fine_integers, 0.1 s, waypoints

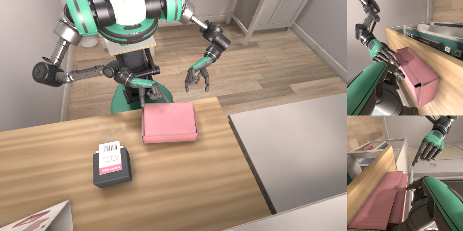R 543 -32 846, 75 10 -66, 6 97 22, 60, tips 19 -3 124, 15 101 125, 6 43 74, -10 40 66, -21 39 60. L 554 159 878, 78 -27 -57, 40 91 11, 46, tips 15 -5 124, 15 -89 125, 7 -44 75, -10 -40 66, -21 -39 60. Base. Camera 963 -161 1447, -47 25 -84, 39 92 5
54329,-3197,84605,1848,22931,2233,6010,1912,-283,12448,1540,10116,12521,639,4338,7428,-972,4013,6637,-2110,3894,5985,55355,15947,87807,5104,21186,-1098,4607,1500,-518,12447,1525,-8855,12501,654,-4396,7455,-971,-4014,6592,-2139,-3898,5962,0,0,0

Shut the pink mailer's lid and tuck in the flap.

54437,-3303,84483,1938,22959,2252,7114,1768,-1420,12187,1567,10094,12512,644,4332,7503,-982,4033,6544,-2084,3897,5995,62704,10721,88778,5434,21888,1550,4554,1499,-487,12445,1442,-8878,12519,655,-4395,7445,-975,-4016,6659,-2146,-3899,6023,-65,-47,3
